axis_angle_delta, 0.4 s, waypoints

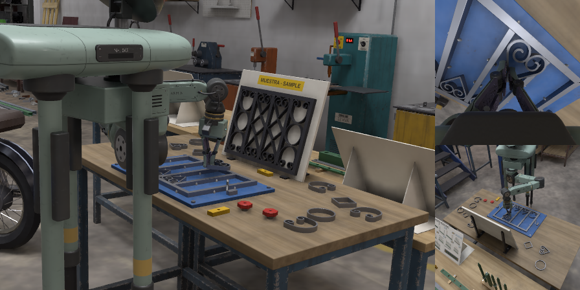R 650 115 903, 2 9 -100, 37 -93 -8, 3. Base. Camera -737 -1017 1359, 76 61 -22, 63 -78 4

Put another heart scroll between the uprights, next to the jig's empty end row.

position: 0.1 0.0 -0.8; rotation: 0.77 -0.38 0.51 0.5; gripper: 0.0
